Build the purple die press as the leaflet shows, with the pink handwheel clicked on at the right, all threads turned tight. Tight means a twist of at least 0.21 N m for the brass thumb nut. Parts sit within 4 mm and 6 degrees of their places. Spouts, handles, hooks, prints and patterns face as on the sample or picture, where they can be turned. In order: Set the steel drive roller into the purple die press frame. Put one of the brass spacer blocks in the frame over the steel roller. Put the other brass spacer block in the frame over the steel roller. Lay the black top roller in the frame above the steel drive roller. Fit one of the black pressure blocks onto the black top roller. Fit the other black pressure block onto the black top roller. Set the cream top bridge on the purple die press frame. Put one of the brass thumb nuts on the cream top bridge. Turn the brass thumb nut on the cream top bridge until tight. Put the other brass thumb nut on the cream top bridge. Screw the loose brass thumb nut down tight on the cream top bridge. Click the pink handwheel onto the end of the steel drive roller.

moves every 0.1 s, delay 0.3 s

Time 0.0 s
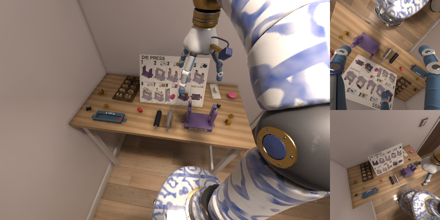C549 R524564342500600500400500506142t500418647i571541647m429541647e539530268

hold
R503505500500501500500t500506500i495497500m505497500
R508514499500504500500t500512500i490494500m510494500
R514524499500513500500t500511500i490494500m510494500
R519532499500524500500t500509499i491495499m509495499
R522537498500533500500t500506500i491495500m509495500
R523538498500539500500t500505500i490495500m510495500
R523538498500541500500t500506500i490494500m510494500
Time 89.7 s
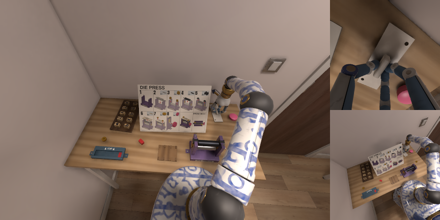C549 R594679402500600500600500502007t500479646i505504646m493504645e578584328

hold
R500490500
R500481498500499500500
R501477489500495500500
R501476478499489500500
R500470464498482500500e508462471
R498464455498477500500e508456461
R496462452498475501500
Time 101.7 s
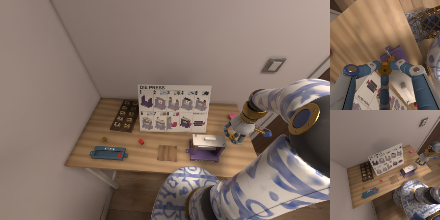C549 R579639328501600501413501451022t500481646i516510646m482510646e547531268

R498503499500498501500
hold
hold
hold
R500499500
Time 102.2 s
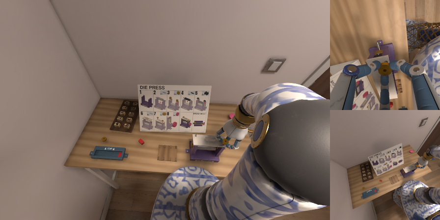C549 R571639323500600500428501431022t500481646i516510646m482510646e537530265

R501501500
R501506500
R501509500
R501508499
R500505500i488493494m514493493
hold
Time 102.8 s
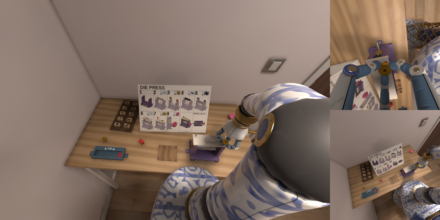C549 R572640323500600500428500431022t500481646i516510646m482510646e538530266

hold
R500500500500523500500
R500500500500546500500
R501500500500556500500
R501500499500557500500
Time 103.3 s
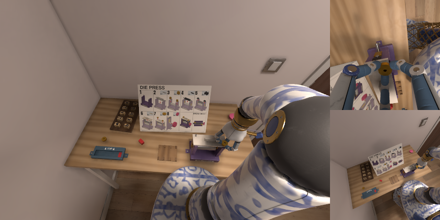C549 R572643323500600500428500431022t500482646i516510646m483510646e540530266

R500500499500557500500
R500500500500557500500i487495494m513490493
R500500500500557501500
R501500500500556503500
R501500500500556504500
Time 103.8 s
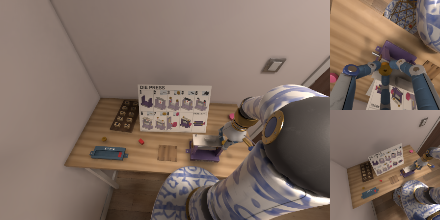C549 R572643322500600500402500518022t500482646i517509646m483511646e540530266

R501500500499557505500
R501500500499557506500
R501500500498556506500
R501499500497556506500
R502499500496556506500i485495493m512490494
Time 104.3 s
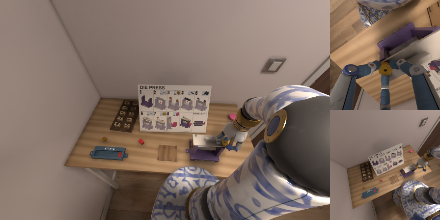C549 R571643323495600502467497595022t500482646i517509646m483510646e541530266

R502500500495556505500
R501500500494557504500
R501499500494556504500
R501499499493556503500
R501500499493556503500
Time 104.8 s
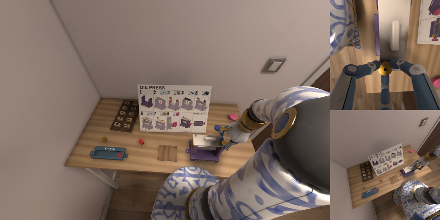C549 R572643323488599504565504576022t500481646i518509647m484510646e544530267

R500500499493556503500
R500499499493556503500t500511495i485497494m511492495
R500500499493556503500
R500500499493556503500
R500500499493556503500
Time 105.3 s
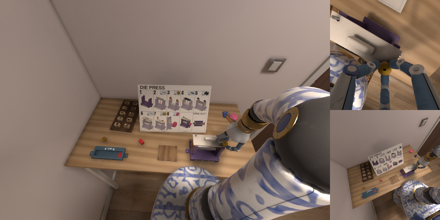C549 R572643323487599505598513482022t500480647i517508646m484509646e544530266

R500500499492555503500
R500500499492555503500
R499500499493556503500t500512495i488497495m513492493
R499500499494553503500
R499500500496533502500
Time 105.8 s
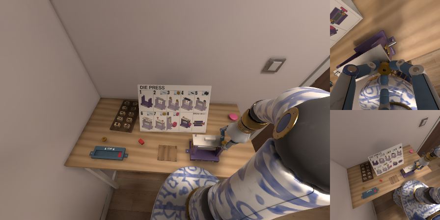C549 R572643323487599505533509406022t500480647i515509646m482509647e544530267

R499500500498512501500
Rt499510495i489496495m515492492
hold
Rt500508496i492496496m511493494
Rt500503499i497499499m504498498
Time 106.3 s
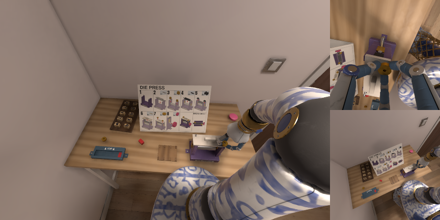C549 R572643323487599505463500407022t500481646i515510646m482509647e544530266

Rt500499500i500501500m499500500
Rt500499500i501501500m499501500
Rt500498500i501501500m498501500
Rt500498500i502501500m498501500
Rt500497500i503502500m497502500
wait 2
Ri501501500m500501499
R500499500500496500500i501500500
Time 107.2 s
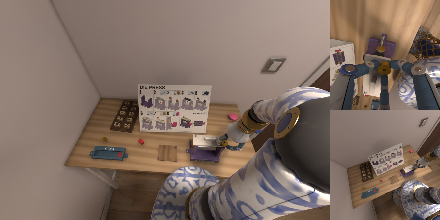C549 R572643323487599505464500407030t500477647i518511646m478511647e544530267

R500499500503477499500i501500501
R500500500506457498500t500499500i501500501
R500498500507448497500m501500500
R501496500507446497500
R500497500507446497500
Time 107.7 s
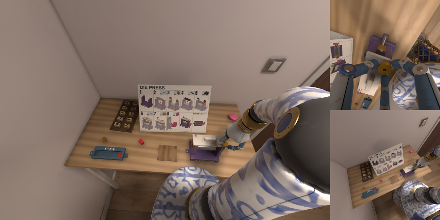C549 R572643323487599505486503401033t500476647i521512646m478512646e544530267

R500499500507446497500
R500500499507446498500
R500500500507445498500
R500500500507445497500
R500500500507445497500
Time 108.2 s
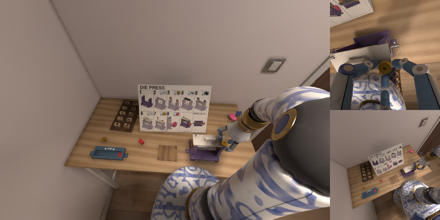C549 R572642323488599505569512429034t500475647i521513647m479512646e543530266

R500500500507445497500
R500500500507446498500
R500500500507446498500
R500500500507446497500
R500499500507445497500
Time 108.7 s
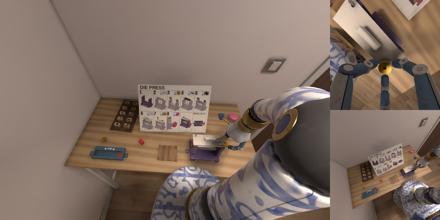C549 R572642323487599505594510533034t500475647i521513647m479512646e543530266

R500499500507445497500
R501500500507446497500
R500500500507445497500
R500500500507445497500
R500500500507445497500
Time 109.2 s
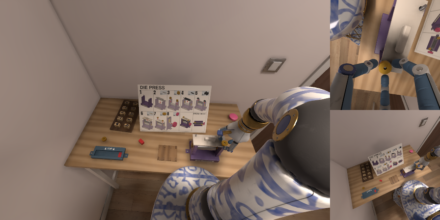C549 R572642323487599505522498597034t500475647i521513647m479512646e543530266

R500500500507445498500
R500500500506446497500
R500500500507446497500
R499500500507446497500t500503500i497498500m502499500
R500501500507445497500t500505500i495497500m504498500
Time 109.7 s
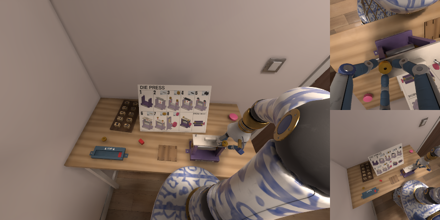C549 R572642323487599505429487569034t500475647i521513647m479512646e543530266

R500503500507445497500t500505500
R500503500507446498500t500505500i495497500m504498500
R500501500507450498500t500505500i499499499m499500500
R500500500504467498500t500504498i495496497m504498498
R500500500501492499500t500507496i490493494m510494495
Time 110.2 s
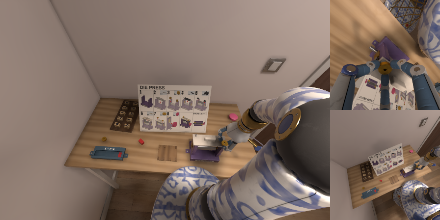C549 R572643323487599505404489475026t500479647i518511647m481511647e544530266

R499500500497521501500t500510495i486492493m515492493
R500499500495543502500t500507497i491495496m510495496
R500499500493552502500i490497496m510494496
R500499500493554503500t500508497i488496495m510493495
R500500500493555503500t500509496i486495494m512491494
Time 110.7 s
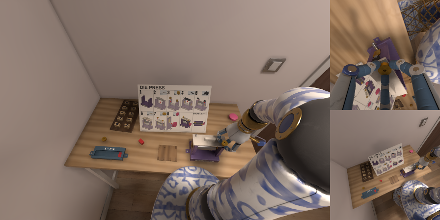C549 R572643322487599505409490459022t500481646i517508646m483511646e544530266

R500500500493556503500i485495493m512491493
R500499500493555503500t500509496
R500499500493555503500
R501499500493555503500m511491494
R501499500493554503500
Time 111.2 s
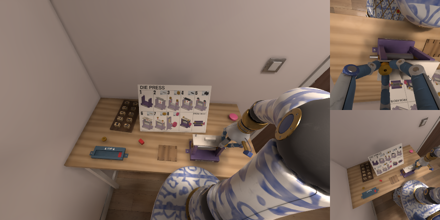C549 R572643322487599505413486547022t500482646i517509647m483511646e544530266

R501499500493555503500i484496492
R501499500493555503500
R501499500493555503500i483496492m509491495
R501499500493555503500
R501499500493554504500
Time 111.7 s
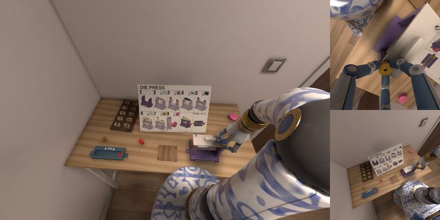C549 R572643322488599505505495600022t500481646i517509647m484511645e544530266

R501499500493554504500
R501499499493555503500
R501499499493556503500
R501499499493555503500t500511494i483497492m509492496
R501499499493555503500
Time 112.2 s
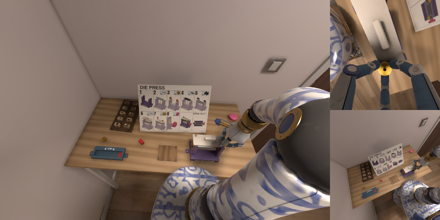C549 R572643323487599505587509548022t500480647i517508647m484509645e544530266

R500499499493555503500
R500499499493555503500i485497494m510494496
R500499498493554503500
R500499498493554503500
R499499498493555503500i487497494m512493494
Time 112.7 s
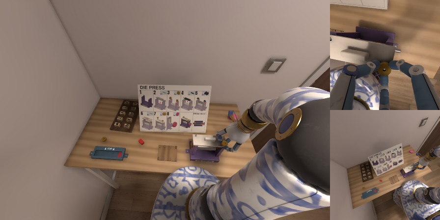C549 R572643323488599505586513450022t500480646i515509646m482508646e544530266

R499499499493555503500
R499499499493555503500
R499499499494551503500
R499499499496533502500
hold
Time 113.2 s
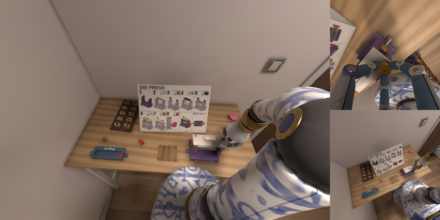C549 R572643323488599505503505400022t500481646i515509646m481509646e544530266

hold
Ri488495494m513493493
Rt500508497i491496496m510494495
Rt500503499i497499499m504498499
Rt500499500i500501500m499500500
Rt500499500i501501500m499501500
Rt500499500i501501500m498501500
R499500500500500500500t500498500i501501500m498501500
Rt500498499i501502499
R500500500i501502499
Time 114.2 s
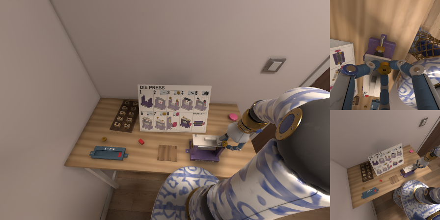C549 R572643322487599505464500407026t500479646i517510646m480510647e544530266

Ri501501500
Ri502501500
R500500500501496500500t500499501i503500501m500501500
R500500500503478499500
R500499500505458498500t500499501
R500498500507447497500
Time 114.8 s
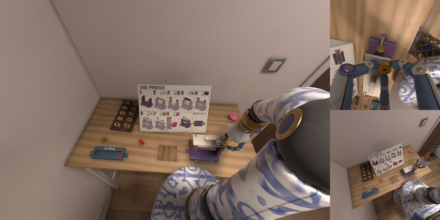C549 R572643323487599505465500407031t500477645i519512646m478511647e544530266

R500497500507445497500m500501500
R500497500507445498500
R500498500507446498500
R500500500507445497500
R500500500507445497500
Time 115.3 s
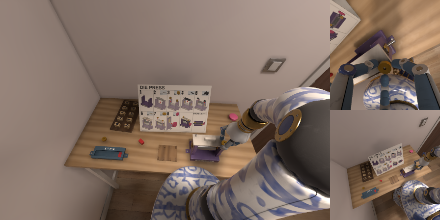C549 R572642323488599505535509407033t500475647i521512646m478512647e544530266

R500500500507446498500
R500500500507445498500
R500500500507445497500
R500500500507446497500
R500500500507446498500
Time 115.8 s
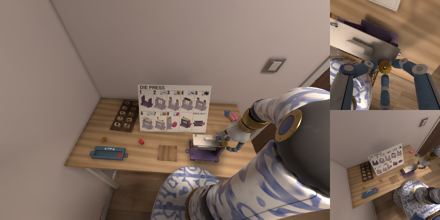C549 R572642323487599505599513492033t500475647i521512646m478513647e544530266

R500500500507445498500
R500500500507445497500
R500500500507445497500
R500500500507446497500
R500500500507446497500
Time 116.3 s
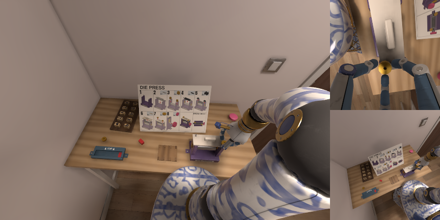C549 R572642323487599505559504581033t500475647i521512646m478513647e544530266

R500500500507445497500
R500500500507445497500
R500500500507445498500
R500500500507445498500
R500500500507445497500
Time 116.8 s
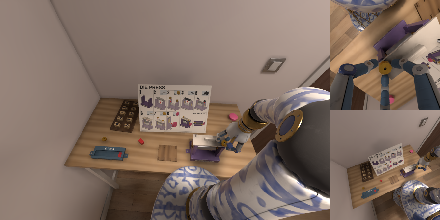C549 R572642323487599505463490592033t500475647i521512646m478513647e544530266

R500500500507445497500t500503500i498499500m503498500
R500501500507445497500t500505500i496498500m505497500
R500503500507445497500t500505500m505497500
R500503500507446497500t500505500i496498500m505497500
R500501500507450498500t500501500i499499500m502499499
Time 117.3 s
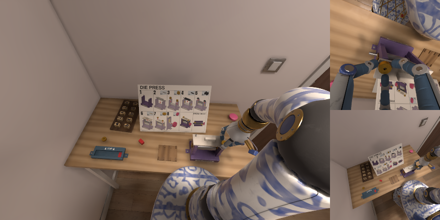C549 R572642323487599505402486515030t500477647i520511647m480512647e544530266

R500500500505467499500t500505497i494496497m507496496
R500500500501491499500t500509495i489493494m513494493
R500500500497520500500t500511495i487492493m516492492
R500500500495543502500
R500499500494553503500m514491493
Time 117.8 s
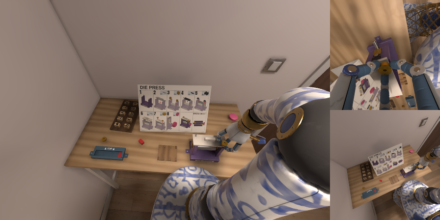C549 R572643323487599505420492440024t500480646i517510646m482509647e545530266

R500499500493555503500
R500500500492555503500i486495494
R500499500493555503500
R500499500493555503500
R500500500493555503500
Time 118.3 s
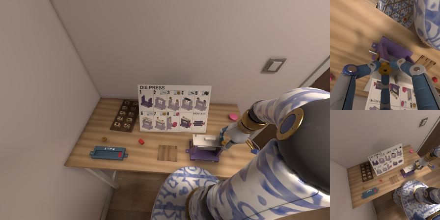C549 R572643323487599505403487518022t500481646i518509646m484510647e545530266

R500500500493554503500i485495492m512490493
R500499500493555503500
R500499500492555503500
R500499500493555504500
R500499499493555504500i484495492m510491495
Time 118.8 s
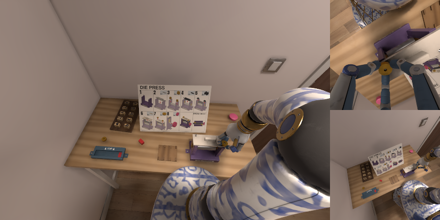C549 R572643323488599505465491593022t500481646i518509647m484510646e544530266

R500499499493555503500
R500500500493555503500
R500499500493555503500
R501499499493555503500
R500500499493555503500
